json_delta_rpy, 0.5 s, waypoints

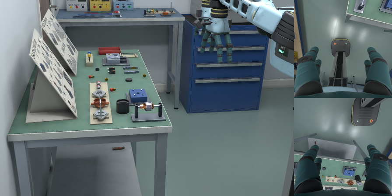R 268 -392 244, 0 0 -100, 0 100 0, 112, tips 19 -66 131, 19 66 131, -19 66 131, -19 -66 131. L 408 -51 273, 0 0 -100, 0 -100 0, 112, tips 19 66 131, 19 -66 131, -19 -66 131, -19 66 131. Base. Camera 1070 1088 657, -31 -86 -40, -94 33 2

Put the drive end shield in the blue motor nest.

{"right": {"position": {"x": -2.4, "y": 1.7, "z": 0.8}, "rotation": {"roll": 0.0, "pitch": -0.1, "yaw": 0.0}}, "left": {"position": {"x": -2.4, "y": 1.8, "z": 0.5}}, "base": {"forward": 28.6, "left": -30.3, "turn_left": 5.6}}
